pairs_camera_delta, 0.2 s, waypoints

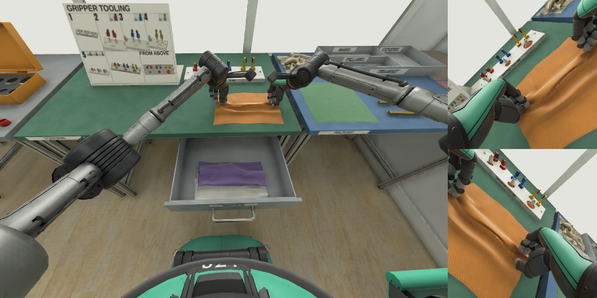R 206 -193 623, 0 57 82, -20 -81 55, 17, tips 16 33 123, 21 65 125, 4 65 125, -13 66 122, -27 68 110. L -3 -191 614, 0 57 82, -9 82 -56, 0, tips 14 -48 121, 22 -51 126, 4 -53 125, -13 -47 121, -27 -49 109. Base. Head -3 46. Camera 1247, 1 -57 -82

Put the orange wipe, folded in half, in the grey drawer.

R: position x=-1 y=+1 z=+0 rotation rx=+0.0 ry=-0.2 rz=-0.3 grip=-6 thumb thumb_x=+0 thumb_y=+8 thumb_z=-2 index index_x=+0 index_y=-4 index_z=+0 middle middle_x=+0 middle_y=-2 middle_z=+0 ring ring_x=+0 ring_y=-4 ring_z=+0 little little_x=+0 little_y=-4 little_z=+0 | L: position x=+0 y=+0 z=+0 thumb thumb_x=+4 thumb_y=-17 thumb_z=-9 index index_x=-3 index_y=+16 index_z=-7 middle middle_x=+0 middle_y=+9 middle_z=-4 ring ring_x=+0 ring_y=-1 ring_z=+0 little little_x=+0 little_y=+0 little_z=+0 | base forward=+0 left=+0 turn_left=+0.0
